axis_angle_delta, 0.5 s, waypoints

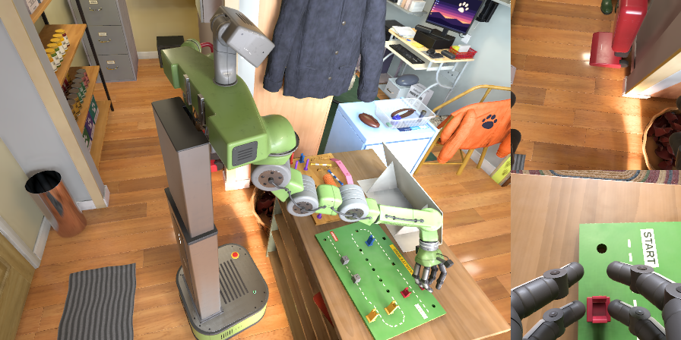R 567 -614 67, -9 -57 -81, -99 15 1, 18, tips 18 -17 147, 18 17 147, -18 18 147, -18 -17 147. L 139 678 314, 8 49 -87, 99 -17 0, 126, tips 18 74 147, 18 -74 147, -18 -74 147, -18 74 147. Base. Camera -280 -704 1093, 38 61 -70, 88 -47 6

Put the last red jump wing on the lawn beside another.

right position: 0.0 0.1 1.9; rotation: 0.51 -0.86 -0.05 0.7; gripper: 1.8; thumb: 0.0 0.0 0.0; index: 0.0 -0.1 0.0; middle: 0.0 0.0 0.0; ring: 0.0 0.0 0.0
left position: 0.0 0.0 0.0; rotation: -0.98 -0.18 -0.07 0.1
base: -0.1 0.0 0.0
